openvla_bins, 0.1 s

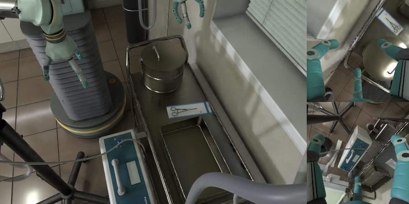R -290 -105 819, 0 59 80, 96 -24 17, 142, tips 0 -82 147, 71 41 147, -71 41 147. L 156 -351 994, 35 73 58, -20 67 -72, 91, tips 0 54 147, 46 -27 147, -46 -27 147. Camera 1612, 0 -59 -80

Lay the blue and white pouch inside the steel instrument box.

128 128 128 128 128 128 255 128 128 128 128 128 128 128 128 128 133 142 122 107 115 123 164 128 128 128 128 128 128 128 128 128
